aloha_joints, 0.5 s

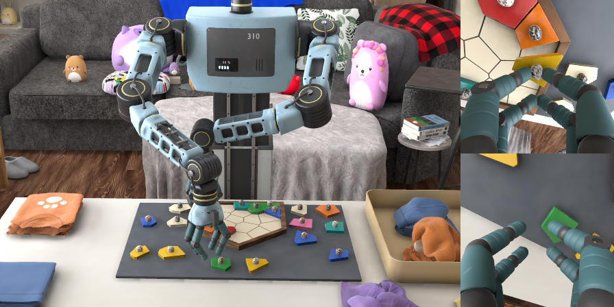R joints 66 15 -91 60 71 -68 -74, 544 -75 863, 6 4 -100, -55 84 0, 24, tips 19 -20 131, 19 20 131, -19 20 131, -19 -20 131. L joints 64 -3 -104 86 -111 75 22, 298 -102 872, -8 -2 -100, 32 -95 -1, 9, tips 18 12 130, 19 -13 131, -19 -6 127, -19 6 127. Torso joints 811. Base. Camera 2037 26 1755, -92 -3 -39, -3 100 0
[1.118, -0.044, -1.817, 1.503, -1.942, 1.315, 0.391, 0.08, 0.018, 0.012, 0.130, 0.019, -0.013, 0.131, -0.019, -0.006, 0.127, -0.019, 0.006, 0.127, 1.146, 0.259, -1.595, 1.053, 1.243, -1.188, -1.295, 0.22, 0.019, -0.020, 0.131, 0.019, 0.020, 0.131, -0.019, 0.020, 0.131, -0.019, -0.020, 0.131, 0.811, 0.000, 0.000, 0.000]

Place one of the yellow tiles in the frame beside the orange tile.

[1.114, -0.048, -1.819, 1.494, -1.946, 1.308, 0.390, 0.00, 0.018, 0.003, 0.127, 0.018, 0.004, 0.123, -0.019, 0.001, 0.124, -0.019, -0.001, 0.124, 1.145, 0.259, -1.595, 1.054, 1.243, -1.188, -1.294, 0.22, 0.019, -0.021, 0.131, 0.019, 0.020, 0.131, -0.019, 0.020, 0.131, -0.019, -0.020, 0.131, 0.811, 0.000, 0.000, 0.000]
